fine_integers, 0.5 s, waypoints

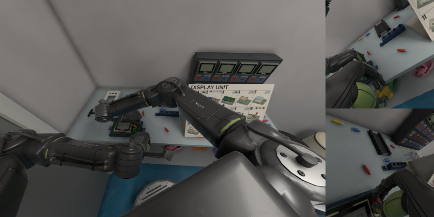R 490 -37 46, 0 -5 -100, 25 -97 4, 6, tips 16 34 125, 24 53 125, 6 58 126, -10 43 56, -22 42 51. L 292 -44 100, -1 -1 -100, -92 39 1, 19, tips 15 -30 125, 24 -64 125, 6 -63 125, -10 -40 66, -22 -39 59. Base. Head -25 49. Camera 94 -32 595, 59 -27 -76, -42 -91 0
49020,-3708,4613,30729,3852,-95,606,1571,3447,12486,2394,5346,12479,636,5761,12559,-1015,4267,5588,-2192,4176,5111,29224,-4374,9955,17321,-26079,-13,1914,1480,-2952,12457,2368,-6389,12496,617,-6343,12474,-1008,-4012,6586,-2163,-3940,5941,0,0,0,-4359,8635

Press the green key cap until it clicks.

49019,-3858,4550,30722,3844,-108,1651,1545,3102,12381,2390,6218,12473,639,6265,12553,-1009,4090,6281,-2108,3915,5761,29210,-4407,9959,17322,-26084,-22,1916,1473,-2933,12451,2366,-6395,12495,614,-6270,12470,-1011,-4015,6549,-2094,-3950,5900,-1,2,3,-4338,8631
